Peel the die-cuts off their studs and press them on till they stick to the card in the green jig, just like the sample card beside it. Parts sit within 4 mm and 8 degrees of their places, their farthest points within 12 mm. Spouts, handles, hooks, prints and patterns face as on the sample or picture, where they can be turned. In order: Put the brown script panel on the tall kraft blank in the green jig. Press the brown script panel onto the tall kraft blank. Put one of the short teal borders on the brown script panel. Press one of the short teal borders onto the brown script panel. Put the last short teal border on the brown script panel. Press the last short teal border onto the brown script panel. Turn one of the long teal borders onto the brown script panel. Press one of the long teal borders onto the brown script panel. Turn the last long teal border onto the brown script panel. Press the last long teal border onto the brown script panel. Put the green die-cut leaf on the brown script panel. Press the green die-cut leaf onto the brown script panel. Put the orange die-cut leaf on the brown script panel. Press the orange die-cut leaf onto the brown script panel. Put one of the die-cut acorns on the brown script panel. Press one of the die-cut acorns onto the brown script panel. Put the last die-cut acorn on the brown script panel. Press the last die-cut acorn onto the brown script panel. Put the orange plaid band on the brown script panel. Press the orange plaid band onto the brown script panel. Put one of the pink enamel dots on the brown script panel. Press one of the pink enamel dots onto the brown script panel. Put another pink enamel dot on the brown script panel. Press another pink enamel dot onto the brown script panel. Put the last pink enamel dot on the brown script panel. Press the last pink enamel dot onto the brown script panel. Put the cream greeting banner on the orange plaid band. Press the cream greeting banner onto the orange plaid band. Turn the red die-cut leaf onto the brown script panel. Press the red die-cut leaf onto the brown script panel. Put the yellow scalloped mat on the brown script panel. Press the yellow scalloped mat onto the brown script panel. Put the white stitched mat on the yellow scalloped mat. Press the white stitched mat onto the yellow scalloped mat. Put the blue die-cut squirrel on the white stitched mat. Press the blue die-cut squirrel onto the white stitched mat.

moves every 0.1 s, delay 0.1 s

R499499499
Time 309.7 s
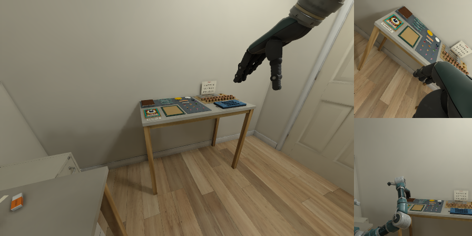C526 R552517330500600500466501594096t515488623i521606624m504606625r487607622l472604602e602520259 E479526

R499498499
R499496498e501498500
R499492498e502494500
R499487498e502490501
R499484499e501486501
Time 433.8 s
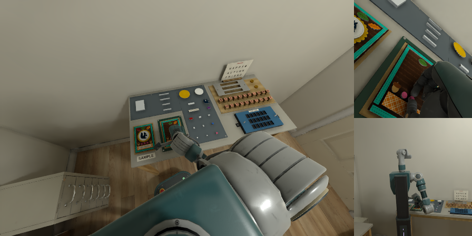C561 R493666306499600500479500598000t517535606i519555608m506544568r490542560l478540554e565628233 E472560

Rt500499500i500501500
Rt500498500i500502500
R499498499t500497500i500503500
R500496498t500494501i499508500m500500502r500500502l500500502
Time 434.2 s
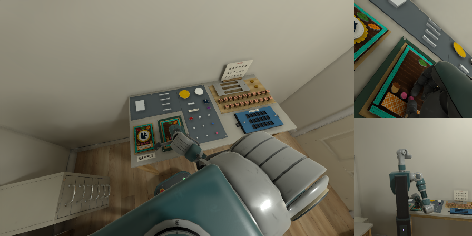C561 R493665306499600500479500598002t517533606i519556608m506544568r490542560l478540554e565628234 E472560

R501496493497500499500i499508500m500499504r500499503l500499503
R503497488494500498500t500497500r500498503l500499504
R503499487493500498500m500499503r500499503
R502501490495500499500m500500503
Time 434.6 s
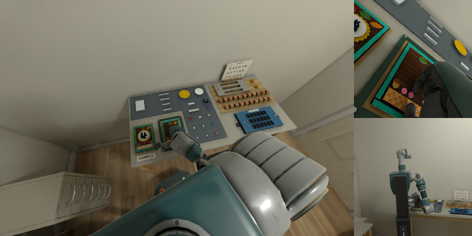C561 R494664303501600495480505598011t517528607i518565608m506543571r490540564l478539558e565628233 E472560

R501506494497500499500r500500502l501500501
R500509497i500500499
R499508499
hold
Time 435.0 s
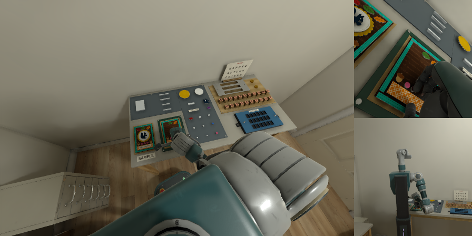C561 R494666302501600492480508598010t517528607i518564606m506543574r490540566l479539559e565628233 E472560

Ri499501502
Ri499502503
hold
R499501498i499502504
R500496498
R506491500i499502503
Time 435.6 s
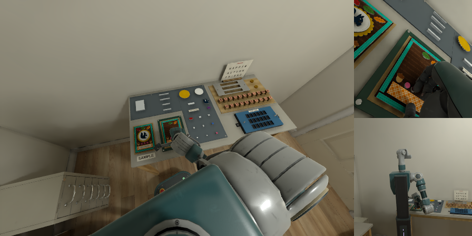C561 R494665302501600492480508598011t517528607i518565608m506543574r490540566l479539559e565628233 E472560

R518489503501500500500
R531490505502500501500i500500499e533483500
R542494507503500501500i500499498
R549497508503500501500
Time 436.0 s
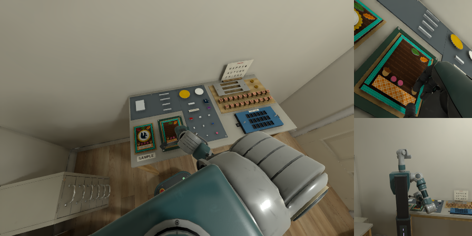C561 R501662302501600493480507598011t517528607i517566609m506543574r490540566l479539559e571625232 E472560

R551499508503500500500
R550499508503500500500
R549500509504500500500
R550500509504500501500
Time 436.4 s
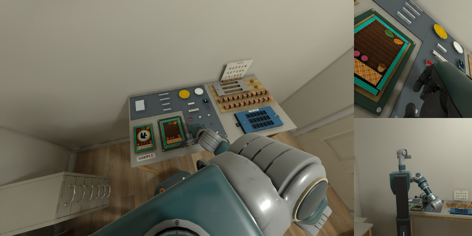C561 R523661306500600498479502598011t517528607i517565608m506543574r490540566l479539559e589611229 E472560

R551500508503500501500
R549500508503500500500e527456493
R546501508503500500500
R540502508503500500500
